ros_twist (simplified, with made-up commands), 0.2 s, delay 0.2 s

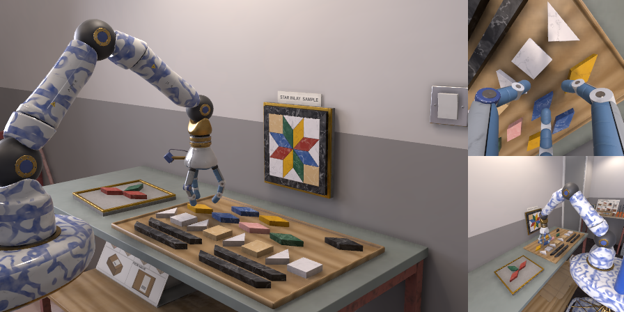R 539 -46 69, -1 1 -100, 98 20 -1, 55, tips 0 -36 147, 31 18 146, -31 18 147. Base. Camera -325 -1110 491, 67 71 -22, 73 -69 -2

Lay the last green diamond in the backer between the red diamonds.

twist: {linear: {x: 0.032, y: -0.261, z: -0.012}, angular: {x: 0.00, y: -0.02, z: -0.06}}
gripper: {position: 0.055}
thumb: {thumb_x: 0.000, thumb_y: 0.000, thumb_z: 0.000}
index: {index_x: 0.000, index_y: 0.000, index_z: 0.000}
middle: {middle_x: 0.000, middle_y: 0.000, middle_z: 0.000}
cmd_vel: {linear: {x: 0.000, y: 0.000}, angular: {z: 0.00}}
